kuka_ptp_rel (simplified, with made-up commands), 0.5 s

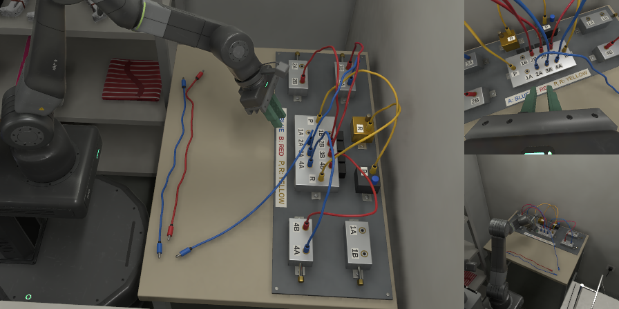R joints -14 31 89 -28 35 49, 653 23 914, 50 -16 -85, -28 -96 2, 20. Torso joints 329. Base. Camera 584 -811 1948, -3 57 -82, 100 5 0

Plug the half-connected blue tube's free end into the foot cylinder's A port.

PTP_REL {A1 9.32, A2 -0.07, A3 -7.66, A4 22.22, A5 18.30, A6 -35.93}
